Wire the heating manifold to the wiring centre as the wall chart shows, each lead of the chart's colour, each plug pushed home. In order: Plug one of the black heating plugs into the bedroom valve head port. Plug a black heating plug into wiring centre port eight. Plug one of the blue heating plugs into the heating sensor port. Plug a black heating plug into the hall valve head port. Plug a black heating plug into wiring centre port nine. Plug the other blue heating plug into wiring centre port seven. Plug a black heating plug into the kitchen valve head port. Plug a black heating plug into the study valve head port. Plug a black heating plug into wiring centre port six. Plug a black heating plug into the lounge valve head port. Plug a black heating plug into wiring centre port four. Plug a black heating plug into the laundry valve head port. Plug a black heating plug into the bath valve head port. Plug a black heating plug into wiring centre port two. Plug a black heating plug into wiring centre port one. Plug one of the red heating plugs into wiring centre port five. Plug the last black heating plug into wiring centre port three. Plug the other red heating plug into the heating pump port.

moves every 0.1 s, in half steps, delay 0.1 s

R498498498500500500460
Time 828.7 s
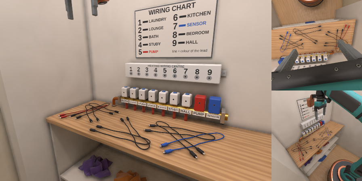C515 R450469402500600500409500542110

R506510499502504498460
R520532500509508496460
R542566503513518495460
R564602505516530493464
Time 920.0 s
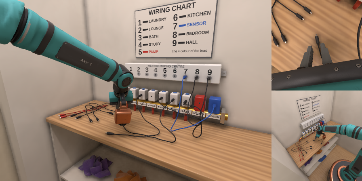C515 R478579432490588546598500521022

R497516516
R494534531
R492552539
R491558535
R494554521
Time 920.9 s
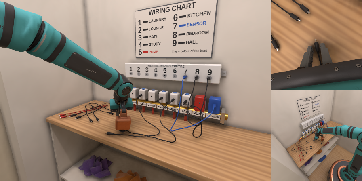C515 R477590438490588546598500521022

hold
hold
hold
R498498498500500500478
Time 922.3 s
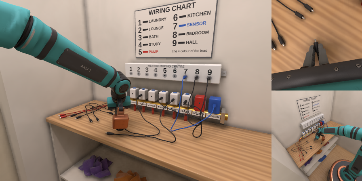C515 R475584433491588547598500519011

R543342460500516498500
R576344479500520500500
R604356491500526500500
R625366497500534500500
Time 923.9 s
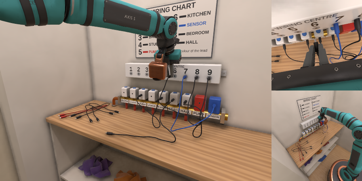C515 R543532429523589540587500451011

R505500507
hold
hold
hold
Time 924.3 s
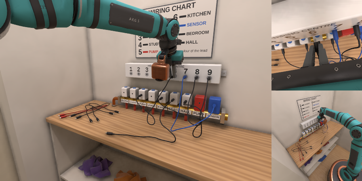C515 R545533432524588540586500450011

hold
hold
hold
hold
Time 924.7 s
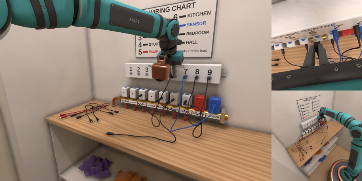C515 R545533432524588540586500450011

hold
hold
hold
hold
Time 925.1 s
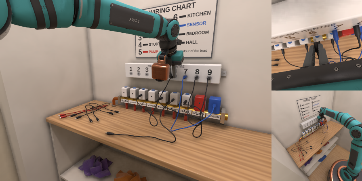C515 R545533432524588540586500450011

R500496502
R503496505502502498500
R504498509
R506498511
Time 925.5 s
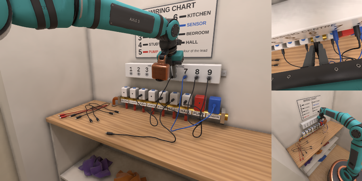C515 R546533432524588540586500449011

R505496513
R505496513
R505496513
R506496511
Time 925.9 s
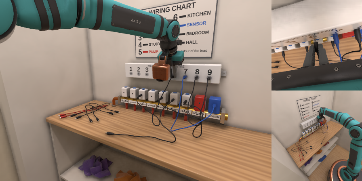C515 R547533434524588541586500449011

R505496513
R507498516
hold
R505498513
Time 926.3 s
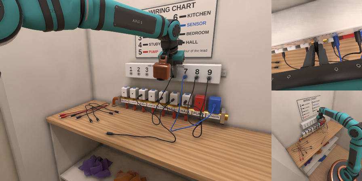C515 R548533435524589540586500449011

R503498507
R500498502
hold
R498498500
hold
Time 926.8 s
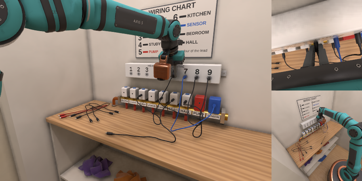C515 R548533436524588540586500449011

hold
R496496499500500500500
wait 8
R496496499500500500511
hold
hold
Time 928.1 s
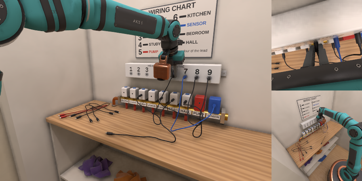C515 R548533436524588540586500449011

R498498498
hold
hold
hold
R490476490502494500500
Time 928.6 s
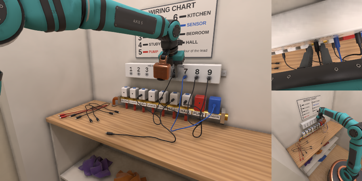C515 R548533436524588540586500449022

R476458479500486500500
R446444464497460504500
R416448454493430505500
R393468453489404506500
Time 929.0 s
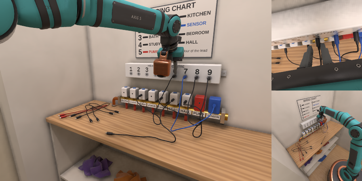C515 R544528433519589542591500458022

R382490457486386507500
R379510463485378505500
R380520467483376505500
R380526469484374501500
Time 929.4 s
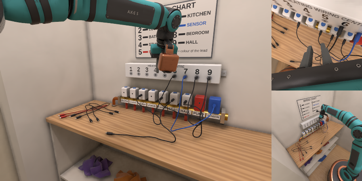C515 R528526427494592539599502513022

R382530469484374499500
R383534472484374497500
R385536472485374495500
R386536477486374491500
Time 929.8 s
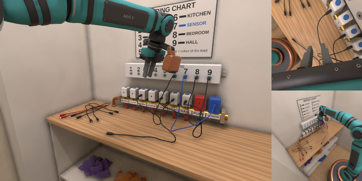C515 R510531423475595520571504570022

R388536479488374489500
R391538482490374488500
R395540484492374488500
R398540487494374489500
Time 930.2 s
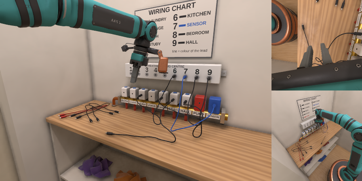C515 R494537420475597497514507599022

R401540494496374489500
R406542501498374489500
R409542508498374491500
R415542517497376493500
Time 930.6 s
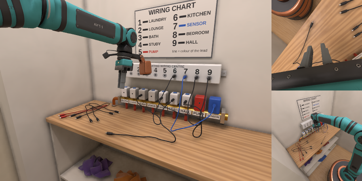C515 R480544419489598482451510587022

R421544529497376495500
R428546542496376497500
R432546553494376499500
R439548567490378500500
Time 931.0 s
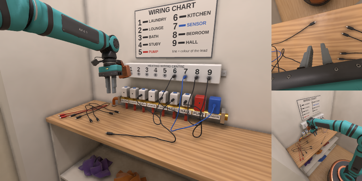C515 R468551424505597478409513539022

R449548581486378499500
R457552599480380498500
R466554617476382497500
R474558636473384494500
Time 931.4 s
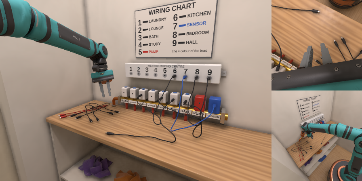C515 R460559437520596478404514475022

R484562648471386492500
R495568644472396488500
R502572629476412487500
R510570592482436488500
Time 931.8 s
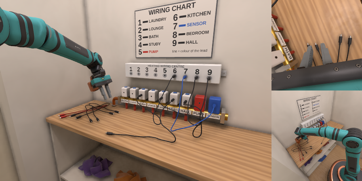C515 R458568458536591480435510425022

R515562556489460492500
R513542527495478495500
hold
hold
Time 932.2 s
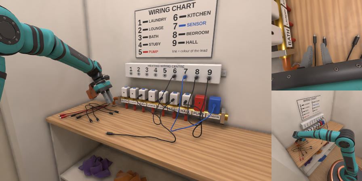C515 R460578468544588483454507412022

hold
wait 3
R503498496
R505498497
hold
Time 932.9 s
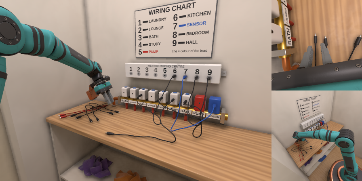C515 R460578468545588484455507411022

hold
hold
hold
R514516491
R530534484
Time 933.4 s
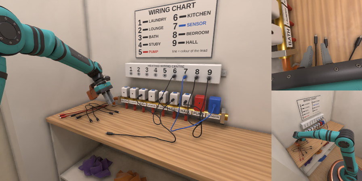C515 R461578468545588484455507411022

R540552484
R538556492
R529554500
R518546504
